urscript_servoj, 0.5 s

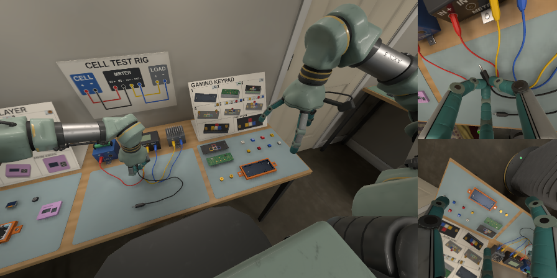R joints 109 76 -81 124 -125 142 86, 335 -382 284, 0 0 -100, 0 100 0, 142, tips 0 -82 147, 71 41 147, -71 41 147. L joints 96 18 -116 93 -123 88 -29, 542 112 60, 15 20 -97, 19 -97 -17, 4, tips 0 12 146, 5 -8 144, -6 -7 144. Torso joints 335. Base. Camera 101 -32 590, 65 -26 -71, -37 -93 0
servoj([1.9063, 1.3309, -1.4174, 2.1625, -2.1849, 2.4701, 1.5077]) # right
rq_move(0) # right
set_thumb([0.000, -0.082, 0.147]) # right
set_index([0.071, 0.041, 0.147]) # right
set_middle([-0.071, 0.041, 0.147]) # right
servoj([1.6784, 0.3071, -2.0230, 1.6150, -2.1492, 1.5425, -0.5085]) # left
rq_move(247) # left
set_thumb([0.000, 0.012, 0.146]) # left
set_index([0.005, -0.008, 0.144]) # left
set_middle([-0.006, -0.007, 0.144]) # left
set_torso([0.335])
set_base([0.000, 0.000, 0.0000])

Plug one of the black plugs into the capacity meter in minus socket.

servoj([1.6842, 0.2960, -2.0464, 1.6067, -2.1494, 1.5170, -0.6158]) # left
rq_move(235) # left
set_thumb([0.000, -0.009, 0.134]) # left
set_index([-0.014, 0.008, 0.128]) # left
set_middle([0.012, 0.007, 0.128]) # left
set_base([0.000, 0.000, 0.0001])
